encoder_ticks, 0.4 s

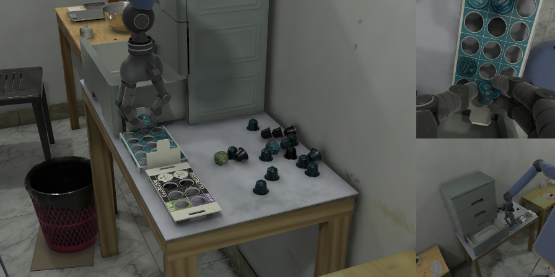R joints 89 26 -118 112 -64 -11 -11, 624 -74 66, 0 0 -100, -100 -8 0, 19, tips 0 -21 176, 15 18 177, -15 22 178. Torso joints 793. Base. Camera 225 -1342 695, 37 81 -46, 91 -42 0
3064,2342,702,3317,1324,1921,1918,19,0,-21,176,15,18,177,-15,22,178,793,0,0,2048

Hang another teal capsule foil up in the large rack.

3055,2336,693,3307,1341,1920,1905,4,0,-18,175,15,18,177,-15,17,177,790,0,0,2048
